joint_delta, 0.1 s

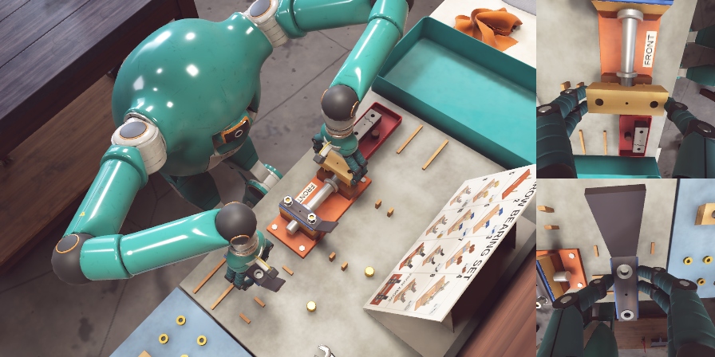R joints 129 90 -81 113 -69 96 -35, 453 -277 140, 0 -1 -100, -4 -100 1, 30, tips 0 -24 145, 12 23 146, -12 23 146. L joints 137 55 -85 109 -67 86 -101, 435 51 119, -1 0 -100, -100 4 1, 99, tips 0 60 145, 12 -56 147, -12 -56 147. Torso joints 366. Base. Camera 816 -483 1209, -39 32 -86, 76 64 -11

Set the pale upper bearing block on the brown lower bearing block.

R501500501500501501500485t500522492i500482494m500481493 L498501500503498498501485t500481501i500516501m500515501 B500500500
